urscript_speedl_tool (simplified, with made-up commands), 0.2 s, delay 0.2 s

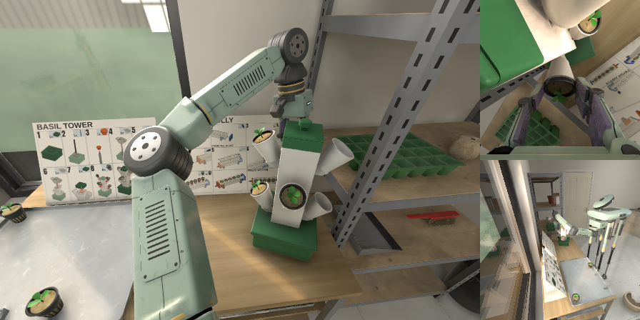R 161 291 470, 23 97 -12, -71 25 66, 56. Base. Head -18 36. Camera 1364, 0 59 81, 100 0 0

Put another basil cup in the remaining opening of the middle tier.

speedl(in_tool([0.000, 0.000, 0.000, 0.00, 0.00, 0.00]), a=5)
rq_move(110)
set_base([0.000, 0.000, 0.00])
set_head([0.00, 0.00])
